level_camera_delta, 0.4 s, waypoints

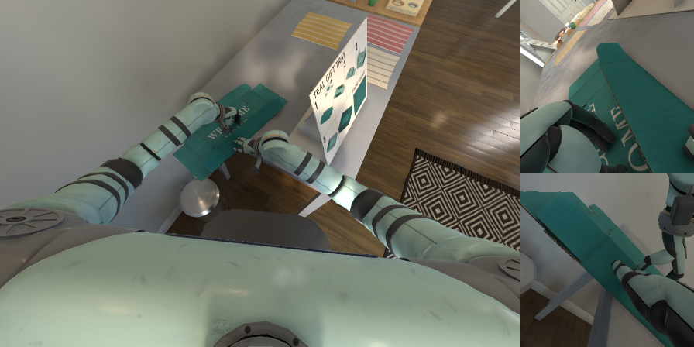R -41 586 321, -2 100 2, -68 -2 73, 24, tips 47 87 63, 22 121 81, 4 126 88. L -116 585 466, 0 100 1, -54 1 -84, 27, tips 12 -21 104, 17 -61 105, 3 -61 105. Base. Head 6 63. Camera 1400, -1 92 39, 100 1 0

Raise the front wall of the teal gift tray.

R494510505498500499504t500500500i500501500m500507491 L500510499499500500502t505503501i501502500m501499500 B500500500
